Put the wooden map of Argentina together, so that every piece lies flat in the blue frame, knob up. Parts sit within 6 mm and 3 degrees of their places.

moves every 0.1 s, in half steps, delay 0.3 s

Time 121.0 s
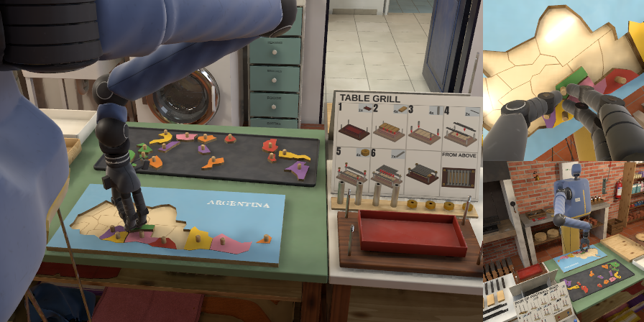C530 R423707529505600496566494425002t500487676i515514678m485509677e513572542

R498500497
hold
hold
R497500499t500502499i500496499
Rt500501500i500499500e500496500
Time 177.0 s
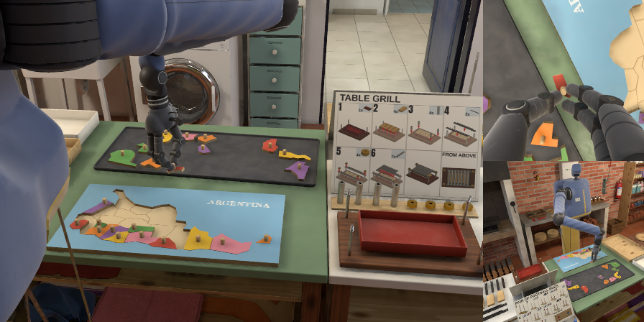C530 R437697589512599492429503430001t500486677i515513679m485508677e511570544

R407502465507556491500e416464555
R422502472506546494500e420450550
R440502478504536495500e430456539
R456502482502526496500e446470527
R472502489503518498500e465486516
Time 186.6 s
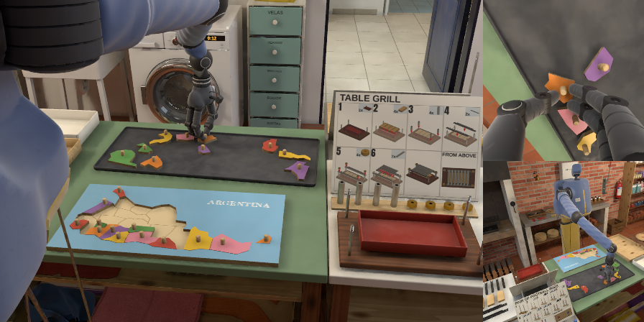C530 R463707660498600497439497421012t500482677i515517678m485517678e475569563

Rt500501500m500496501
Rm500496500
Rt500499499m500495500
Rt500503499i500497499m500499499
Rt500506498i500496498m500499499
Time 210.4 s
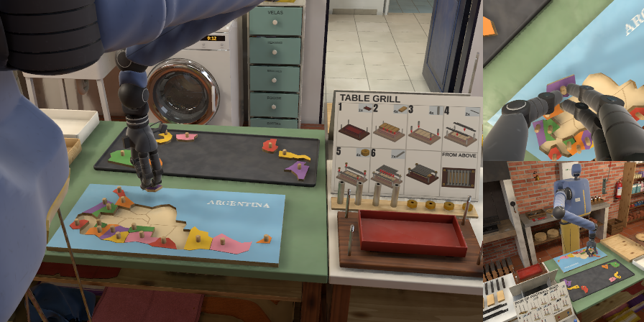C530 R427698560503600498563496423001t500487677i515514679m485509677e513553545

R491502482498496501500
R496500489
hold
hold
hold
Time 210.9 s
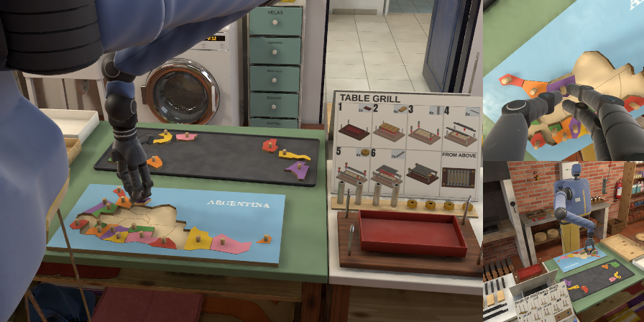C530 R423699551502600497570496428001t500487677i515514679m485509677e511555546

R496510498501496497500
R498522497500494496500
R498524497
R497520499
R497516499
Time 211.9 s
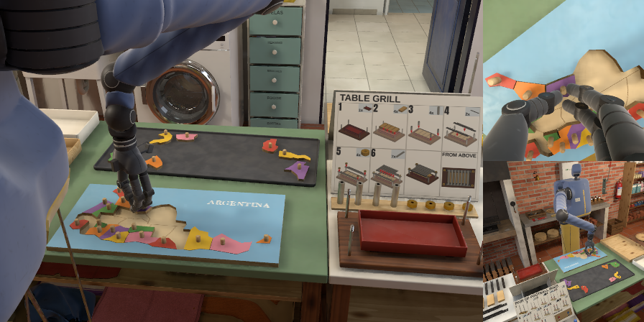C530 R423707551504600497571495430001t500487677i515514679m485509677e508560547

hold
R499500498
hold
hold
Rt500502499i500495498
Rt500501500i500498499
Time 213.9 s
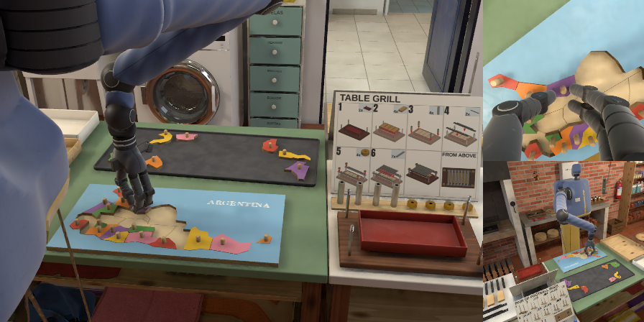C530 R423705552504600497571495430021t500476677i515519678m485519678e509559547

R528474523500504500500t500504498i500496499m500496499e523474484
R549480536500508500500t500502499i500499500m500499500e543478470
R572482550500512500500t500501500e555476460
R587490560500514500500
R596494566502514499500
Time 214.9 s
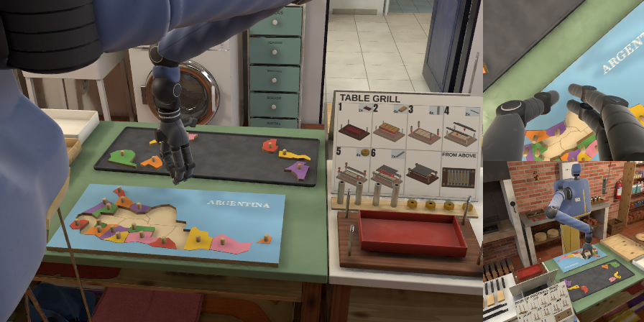C530 R456697575503600496559495419013t500481676i515517678m485517678e530552530

R599496569502516499500
R599498569502516499500
R599498569502516499500e502502496
R598498567502514499500e496504505
R598496570502514499500e491506508
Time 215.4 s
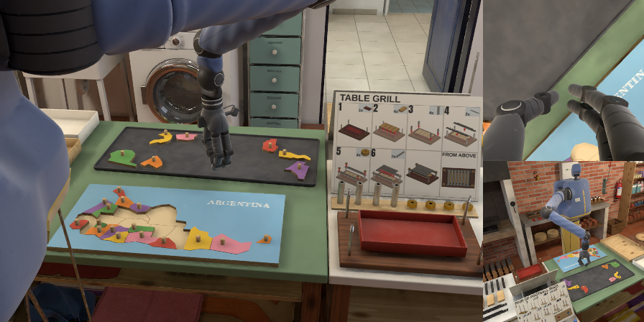C530 R484697594502600496546495412013t500481676i515517678m485517678e536551524

R598496570502516499500e484512516
R597496568503516498500e480512521
R591500562503514498500
R581506557502512499500
R566510547502510499500
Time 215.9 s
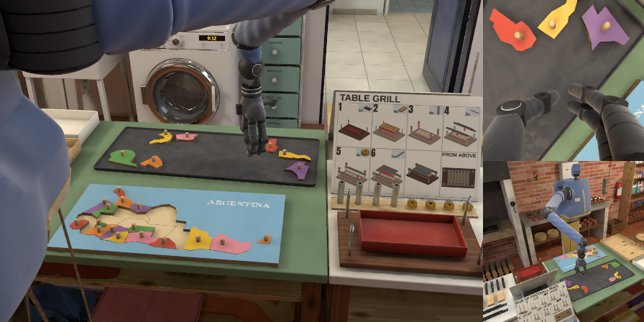C530 R511697614501600496533496406013t500481676i515517678m485517678e533552527

R552512536502508499500
R535512523502506496500
R523510514502504496500
R511506507
R504502502
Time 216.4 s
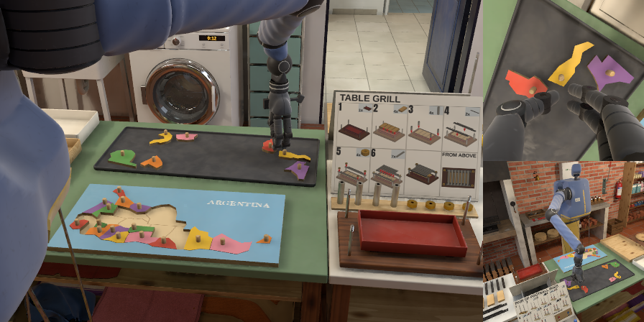C530 R529700626501600496525496403013t500481676i515517678m485517678e527558533

hold
hold
hold
hold
hold
R498494497
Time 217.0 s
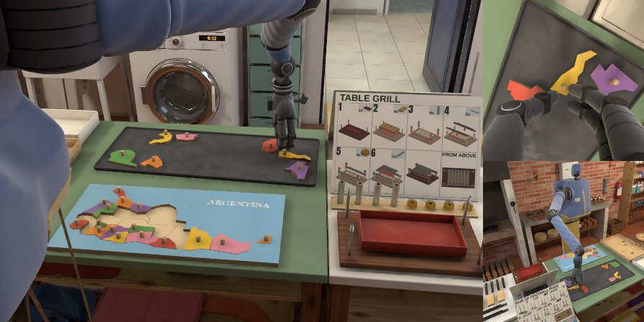C530 R531702627502600497524496403013t500481676i515517678m485517678e526559534

hold
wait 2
R498508497
R497520495498502501500
R497522495
R498518497
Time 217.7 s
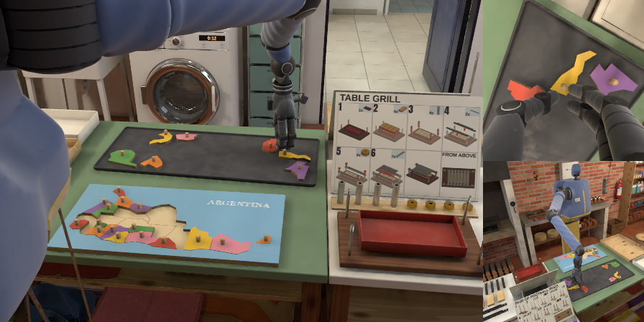C530 R531703627502600497524496403013t500481676i515517678m485517678e525560534

R498510497
hold
hold
Rt500504500i500496500m500496500
hold
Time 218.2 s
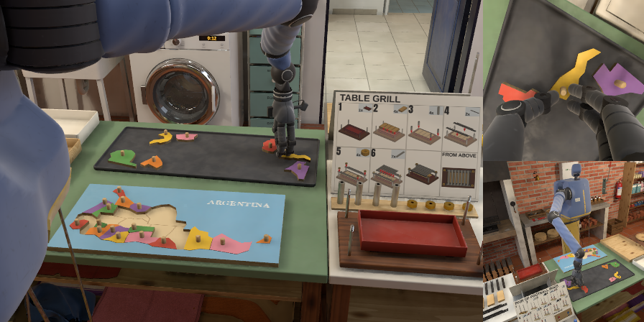C530 R531707627501600496523496403013t500481676i515517678m485517678e524563535

Rt500504500i500496500m500496500
Rt500504500i500495500m500496500
Rt500499500i500501500m500496500
Ri500501500m500496500
Rm500495500
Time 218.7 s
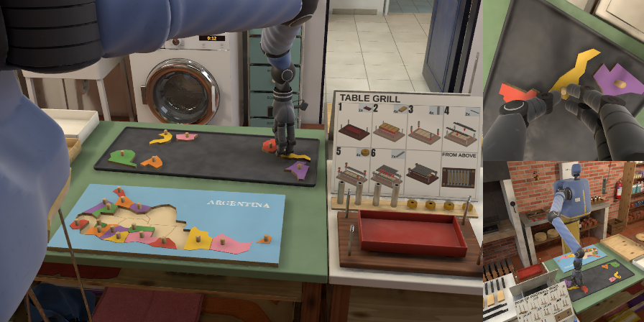C530 R531707627501600496523496403006t500485676i515514678m485513678e524563535

Rt500501500i500498500m500500499
Rt500504499i500496499m500499499
hold
Rt500504499
Ri500496499
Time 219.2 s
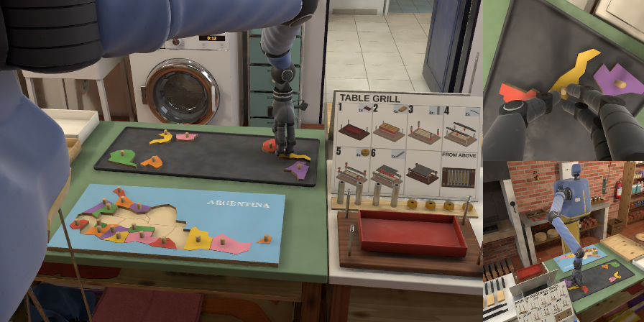C530 R531707627501600496523496403004t500485676i515514678m485509677e524563535

hold
Rm500499500
hold
R498488497
R498476497
R496464498
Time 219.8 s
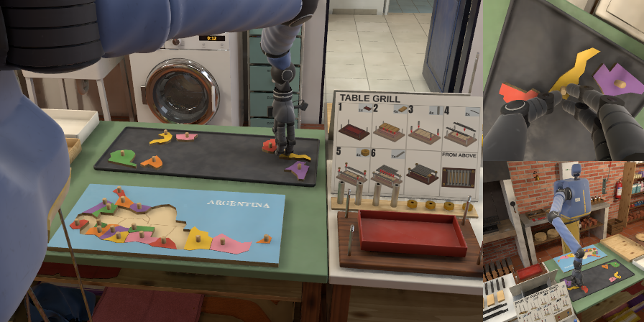C530 R531707627501600496523496403002t500486676i515514678m485508677e524563535

R492460495
R484462489
R471470478
R449480465
R427486453
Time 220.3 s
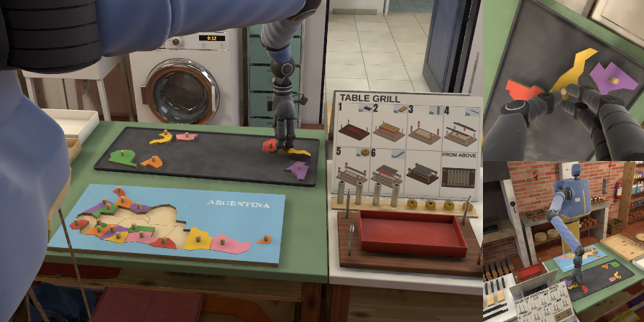C530 R530700626501600496523496403002t500486676i515514679m485508677e527558533

R408488441500502500500
R396492432e517490483
R386496426498502501500
R383498426498502501500
R384498427498502501500
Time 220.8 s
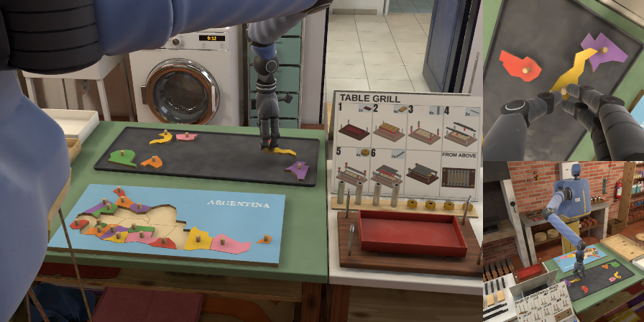C530 R512696615502600497522497403002t500486676i515514679m485508677e535553525

R385498425498502501500
R384498423498502501500i500495498e494510506
R385498425498502501500e486508515
R383498426498502501500e480512521
R383498426498504501500e477520523
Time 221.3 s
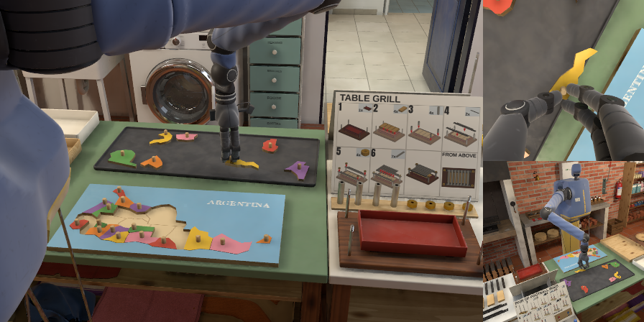C530 R481696595502600497520497402002t500486676i515514679m485508677e536554524

R386500426e471518529
R386498426498502501500
R385498425
R382498424498502501500
R390500429e447524544
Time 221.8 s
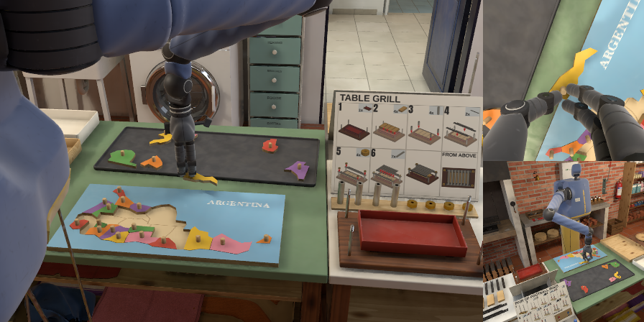C530 R450697575502600497518497402002t500486676i515513678m485508677e528557532

R398502435498502501500e444522543
R415504444e447524536
R430506453500502500500e455524529
R446506465e464522522
R464506475e478514513
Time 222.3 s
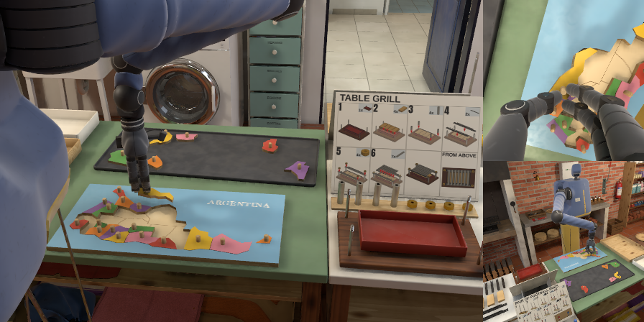C530 R421697556502600496516496401002t500486676i515513678m485508677e513564544

R478504483498500501500
R488500491
R492498495
hold
hold
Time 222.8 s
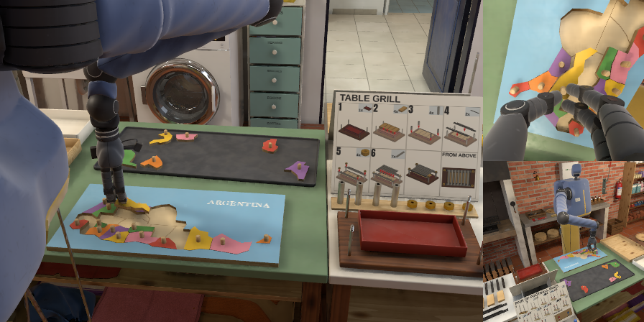C530 R411699549501600496515496401002t500486676i515513678m485508677e506567548

hold
hold
hold
R500498500
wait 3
R496510498500498496500
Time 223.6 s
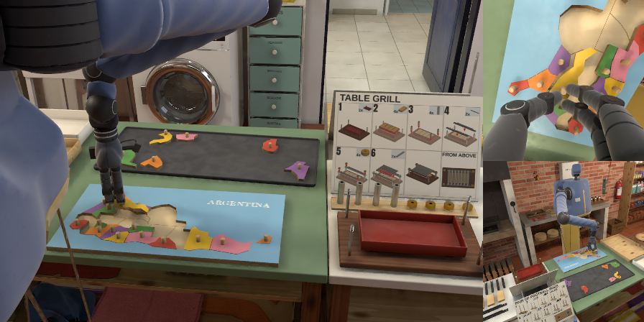C530 R410699549501600496516496401002t500486676i515513678m485508677e506567548

R493524497498498492500
R493526497
R497520499499500498500
R499516498
R499510498
R496504500
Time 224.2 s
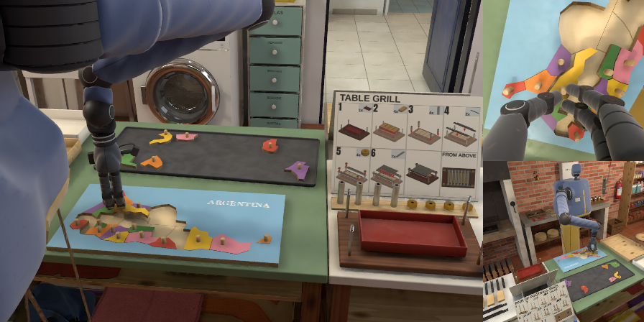C530 R410704549505600495516494402002t500486676i515513678m485508677e502571550

R495500503
R496500505
R497500502
R497500499
hold
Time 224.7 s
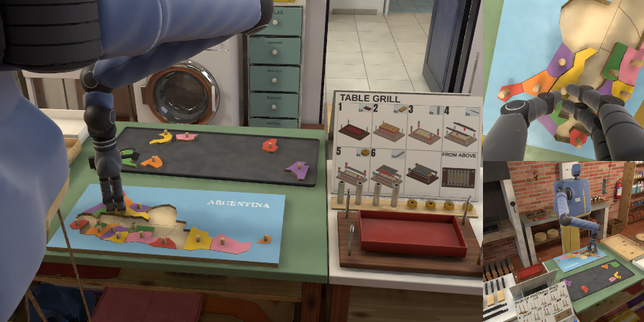C530 R410707550505600495516494402002t500486676i515513678m485508677e501572550

hold
Ri500496499
Rt500501500i500499500
Rt500499500i500501500m500501500
Rt500498500i500502500m500503500
Rt500496500i500503500m500504500
Rt500496500i500504500m500504500
Ri500503500m500505500
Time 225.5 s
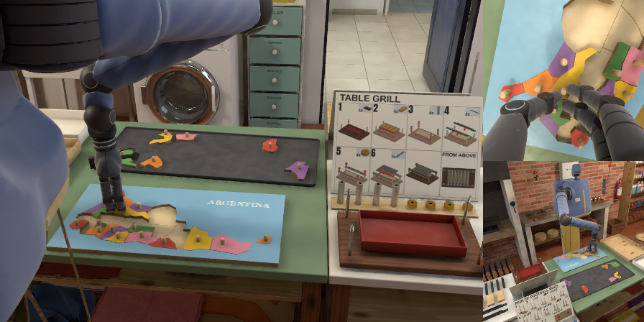C530 R410707550505600495516494402004t500485676i515515679m485509677e501572550

hold
hold
R498488497
R501476497
R501468502m500501500
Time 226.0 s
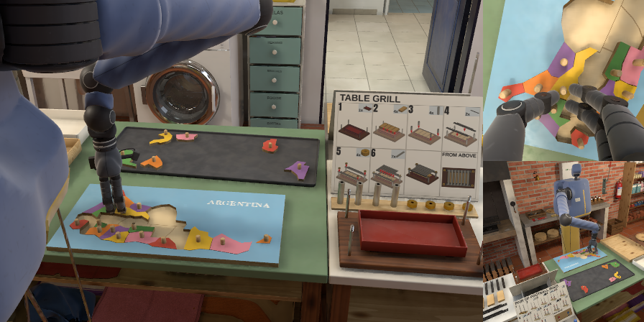C530 R410707550505600495516494402012t500482676i515518679m485515677e501572550

R500466507i500499499m500502501
R499470522500508500500
R503474540500520500500m500502501e506480499
R510478567499534498500e504482500
R514482590501544497500e508488498
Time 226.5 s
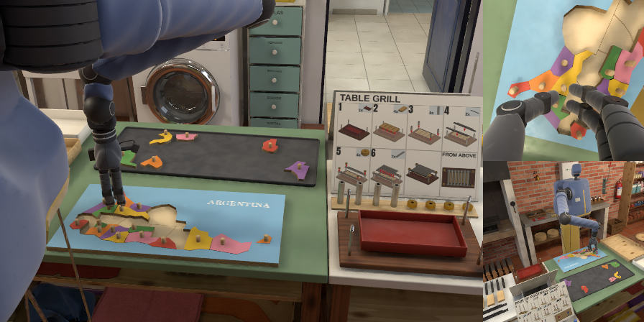C530 R410700553504600495514494401013t500481676i515518678m485516678e503568550

R518490608502554499500e503496498
R519496617502560499500
R520496623502564499500
R520496623502564499500
R518496624504564500500e482510509
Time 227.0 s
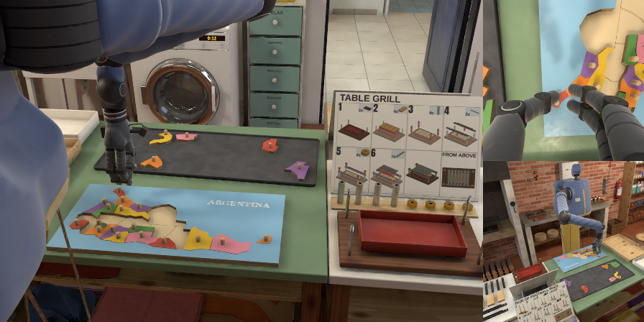C530 R414697578503600493471494404013t500481676i515517678m485517678e503565550

R519496621504562500500e475510513
R520496623504562500500e466512518
R518498624504562500500
R517496622506562499500
R519496621505564497500
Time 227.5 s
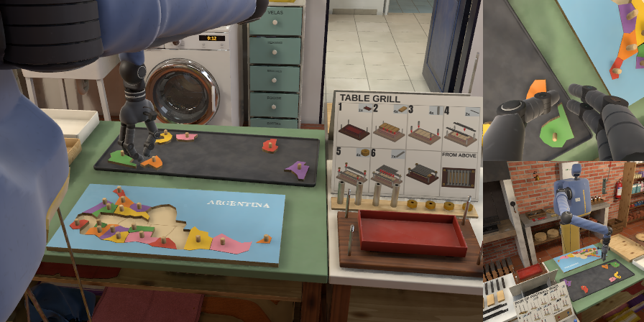C530 R420697612499600493422495438013t500481676i515517678m485517678e497567554

R518498620505562497500
R518498620506562499500
R517502611506558499500
R515508598506550499500
R512512582505542497500
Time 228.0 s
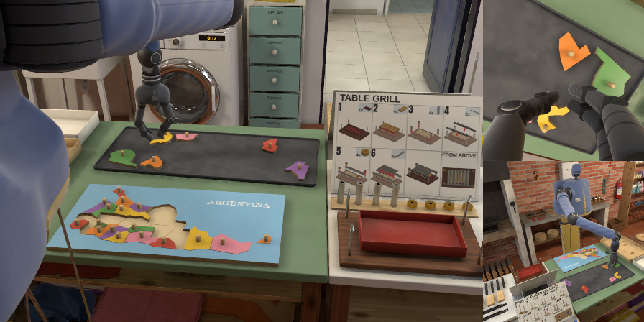C530 R426697646497600497400496492013t500481676i515517678m485517678e480573560

R508512563505534497500
R503512545503524498500
R503512528503514498500
R499506514503508498500
R499502505503504498500
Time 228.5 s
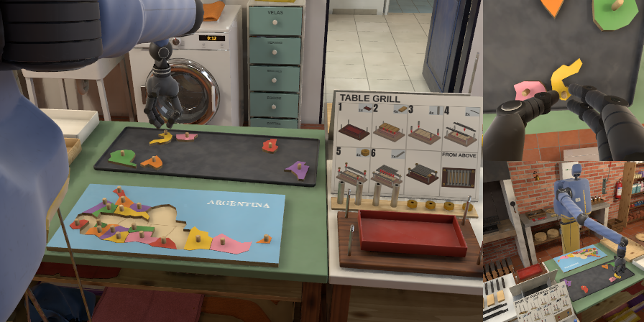C530 R430700667496600499404496529013t500481676i515517678m485517678e456579566

hold
hold
hold
R496508493
R496520493
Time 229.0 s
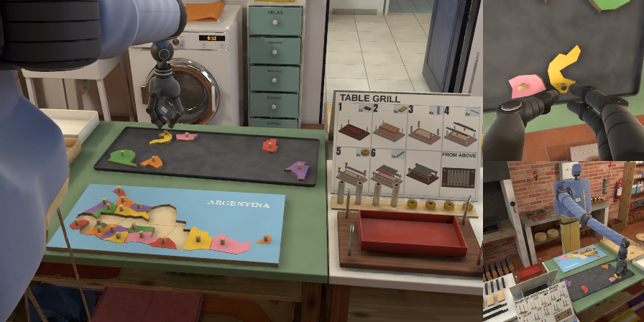C530 R430702670497600501406496533013t500481676i515517678m485517678e450580567

R496524493
R497516495
R498508492
hold
hold
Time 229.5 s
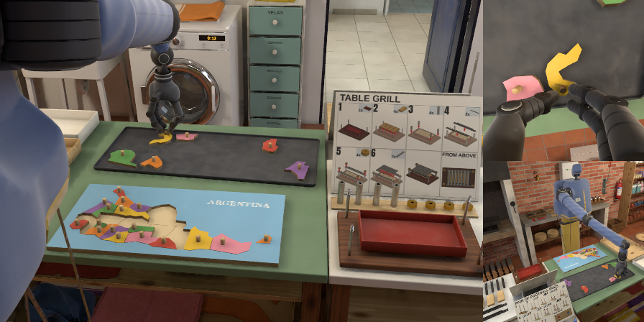C530 R429707671497600501405496532013t500481676i515517678m485517678e443584567

Rt500504500i500496500m500496500
R497496490m500495500
Rt500504500i500495500m500495500
Rt500504500i500495500m500495500
Rt500502500i500495500m500495500
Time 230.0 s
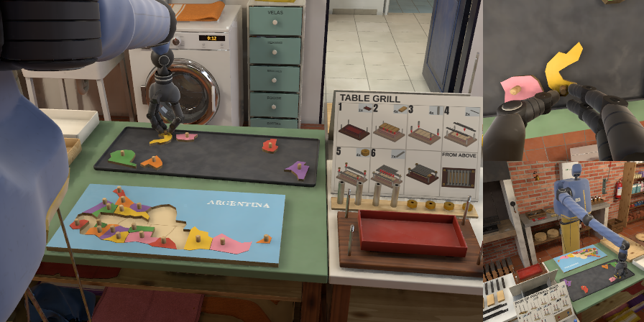C530 R430707671497600501406497533008t500484676i515515678m485515678e443584566

Rt500499500i500501500m500495500
Rt500502499i500498499m500499499
Rt500505498i500497498m500499499
hold
Ri500496499
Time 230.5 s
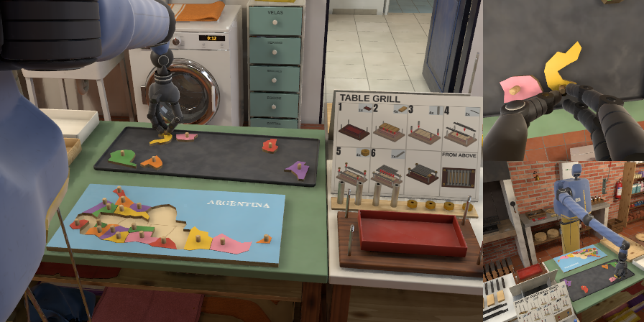C530 R429707671497600501406497533003t500485677i515513678m485508678e443584566

Rt500503499
hold
Ri500495498
hold
hold
R498482489
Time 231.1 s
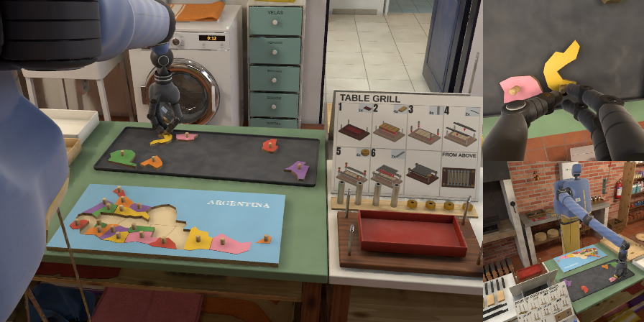C530 R429707671497600501406497533001t500487676i515513678m485508677e443584566

R498468489
R502460487
R496460481i500499500
R490466471500496500500t500501500m500499500e543478498
R484478458498492501500
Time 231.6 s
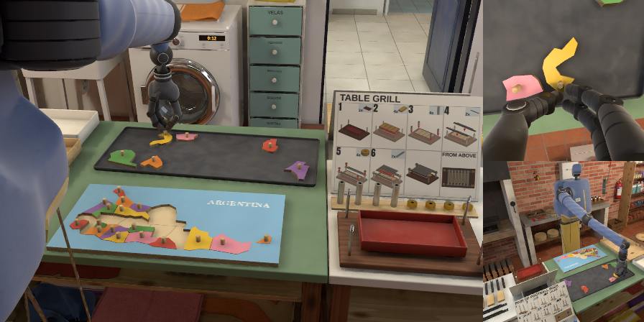C530 R429703671497600502406497533000t500489675i515509677m485508677e451581566

R476484437497488499500t500501500
R468486419497484499500t500501500i500499500
R462490402496480500500m500499500
R459494389494480501500t500501500
R455498382493478500500i500499500e550502479
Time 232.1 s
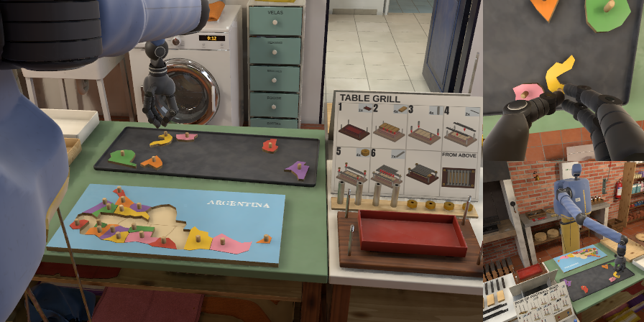C530 R425697659498600501403498526000t500491675i515509677m485507677e471576563

R454498385493476500500e535488488
R467498422494484501500t500501500i500499500m500499500e515484498
R485498467496494500500e496488505
Ri500499500e490500503
Rm500498500
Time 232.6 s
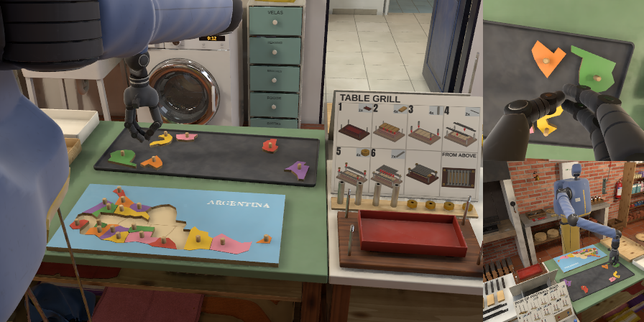C530 R415696630499600497400499506000t500491675i515508677m485507677e486573558

Rt500501500i500499500
Rm500498499
R502498508502502499500m500500499
R511500526502508499500t500496500i500504500m500505500
R520502553503514501500t500491501i500509501m500510501
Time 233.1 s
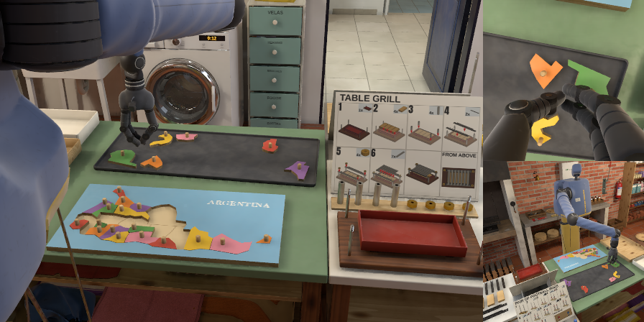C530 R414697629499600496400499506000t500492676i515507677m485506678e485573558

R532502581503520501500t500490501i500510501m500510501
R540502597503524501500
R540504602505526501500
R539506596505526501500
R531508579504520500500
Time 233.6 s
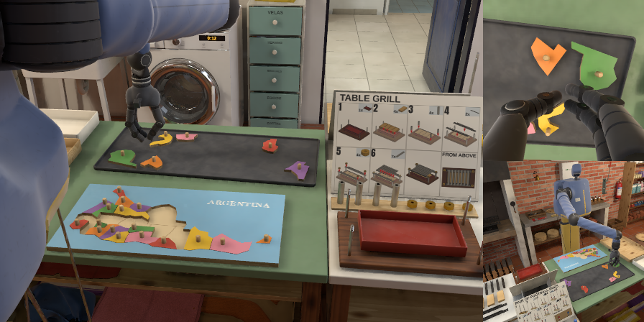C530 R420698643498600497402498517010t500483677i515515678m485515678e477574561

R523508558506516499500
R515506537506512499500
R511504522
R504502511502502499500
hold
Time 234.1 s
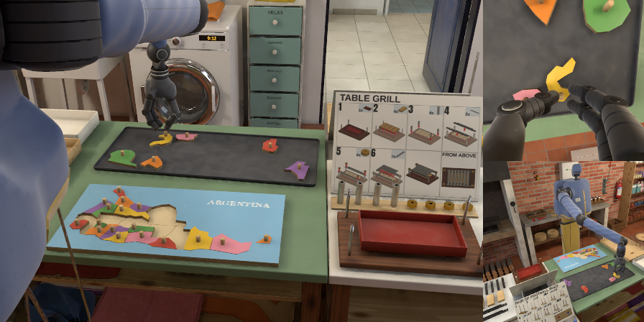C530 R429701665496600500407496536013t500481677i515517678m485517678e460578565

R499498498
hold
hold
hold
hold
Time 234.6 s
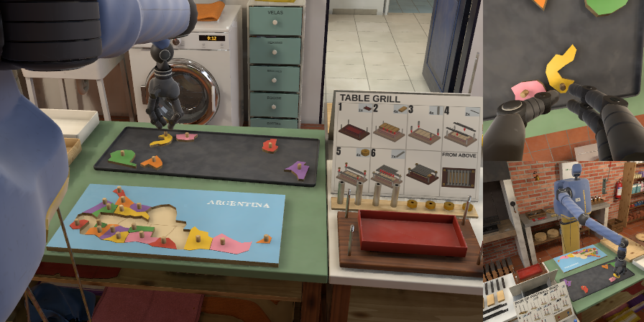C530 R430702668496600501407496538013t500481677i515517678m485517678e457579566

hold
R499496494
hold
R499496494
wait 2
R499508494502502499500
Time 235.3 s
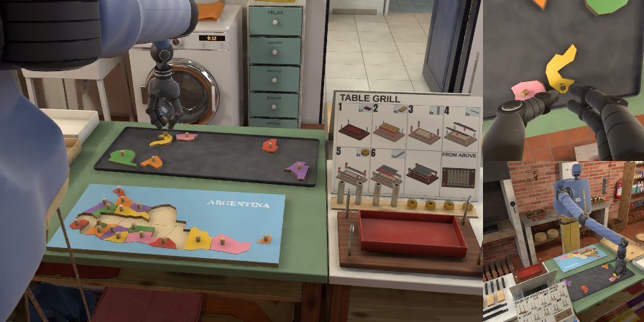C530 R430701668496600501407496538013t500481677i515517678m485517678e457579566

R499520494
R500524496
R496518498
hold
R497500495
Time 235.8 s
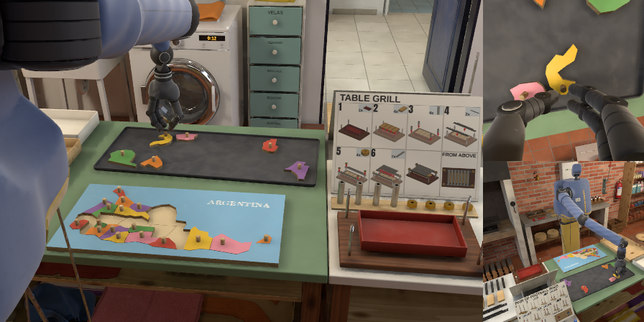C530 R430705667497600502408496538013t500481677i515517678m485517678e456581565

Rt500505500i500495500m500495500
Rm500494500
Rt500505500i500495500
Ri500498500m500494500
Ri500498499m500499499
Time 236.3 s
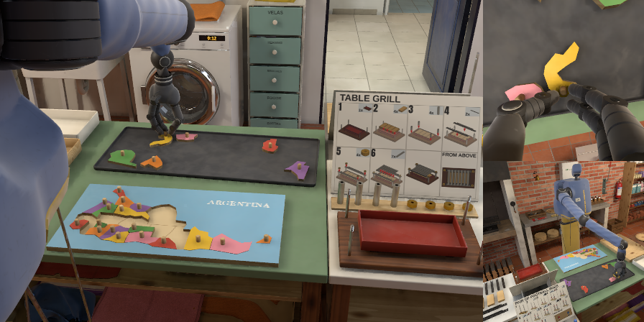C530 R430707668497600502408496538009t500484677i515515678m485515678e455582565

Rt500504498i500496498m500498498
Rm500499499
Rt500505498i500495498m500498499
hold
Rm500499500
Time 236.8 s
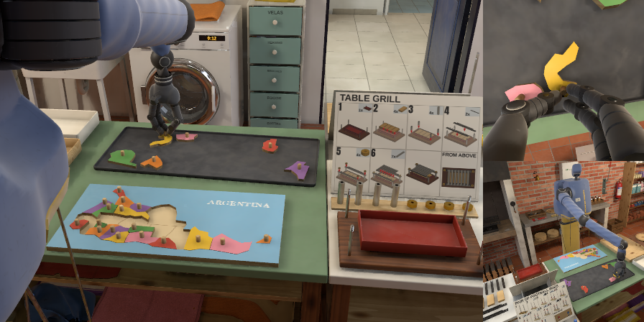C530 R430707668497600502408496538003t500486677i515514678m485509677e455582565

Rt500503499
R499494494
R499482494
R497470495
R498462492
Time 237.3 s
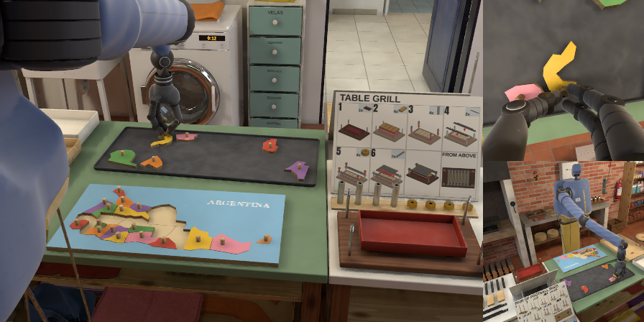C530 R430707667497600502408496538001t500487676i515514678m485508677e455582565

R496458486e514476503
R491466473500496500500
R483476456497492499500
R473484432496486500500
R463486410496482500500
